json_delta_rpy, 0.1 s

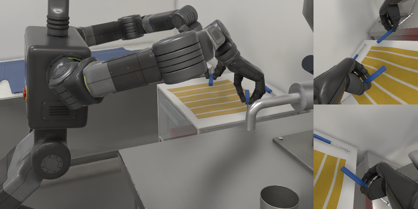R 555 -256 286, 1 1 -100, 91 -41 1, 9, tips 15 36 124, 21 61 125, 4 59 126, -13 54 122, -27 55 109. L 556 -18 279, -5 -7 -100, -82 58 0, 10, tips 14 -34 125, 21 -59 126, 4 -58 125, -12 -55 122, -28 -56 109. Base. Camera -33 -1168 749, 29 87 -41, 94 -33 -3

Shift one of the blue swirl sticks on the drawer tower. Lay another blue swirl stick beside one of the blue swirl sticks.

{"right": {"position": {"x": -1.4, "y": -3.5, "z": 0.7}, "rotation": {"roll": -0.2, "pitch": 0.0, "yaw": 5.2}, "grip": 0.00}, "left": {"position": {"x": -7.2, "y": -12.7, "z": -0.1}, "rotation": {"roll": -0.4, "pitch": 0.1, "yaw": 5.3}, "grip": 0.00}}
